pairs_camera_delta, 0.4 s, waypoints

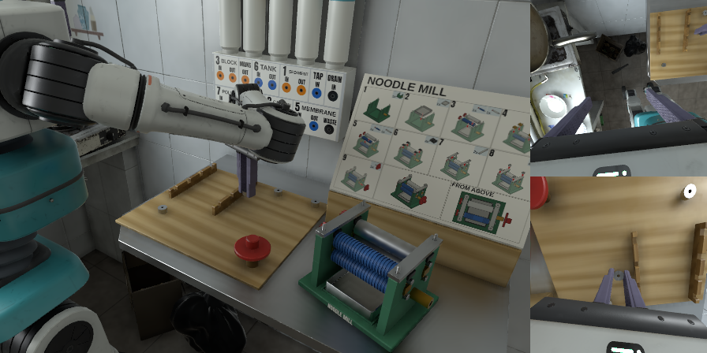R -49 36 1025, -2 88 47, -68 -36 64, 22. L -528 -315 920, -2 88 47, 87 25 -42, 128. Base. Camera 578, 2 -88 -47

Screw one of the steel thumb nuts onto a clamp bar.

R: position x=+53 y=-36 z=-128 rotation rx=-0.3 ry=-0.7 rz=-0.5 grip=-22 | L: position x=+0 y=+0 z=+0 | base forward=+0 left=+0 turn_left=+0.0
